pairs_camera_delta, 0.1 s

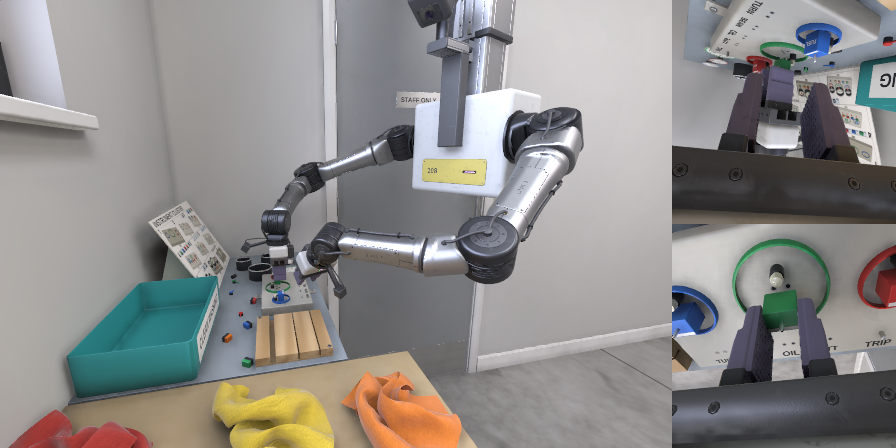R -180 161 972, 1 97 22, -22 -22 95, 23. L -84 141 835, -41 57 72, -81 14 -57, 33. Base. Camera 1292, -1 -98 -22

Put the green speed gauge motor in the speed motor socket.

R: position x=+1 y=+5 z=+0 grip=-23 | L: position x=+0 y=+0 z=+0 | base forward=+0 left=+0 turn_left=+0.0
